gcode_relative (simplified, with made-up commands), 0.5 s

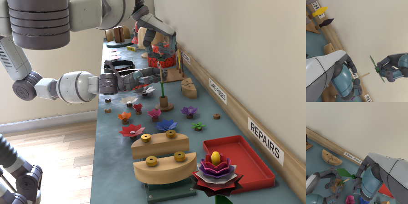R 728 6 206, -11 -6 -99, 99 -4 -10, 0, tips 24 44 133, 27 68 135, 9 54 88. L 716 41 126, 55 -82 12, -83 -56 3, 11, tips 24 -36 133, 26 -80 135, 9 -54 90. Base. Camera 692 -1054 503, -1 92 -40, 99 -3 -10

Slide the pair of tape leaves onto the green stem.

T1 G91 G1 X0.3 Y-0.1 Z0.1 A-0.3 B0.0 C-0.4 S0.0
T2 G91 G1 X-18.0 Y28.6 Z4.8 A5.2 B1.1 C-1.7 S10.6
T2 M100 (thumb) 0.6 -0.9 0.2
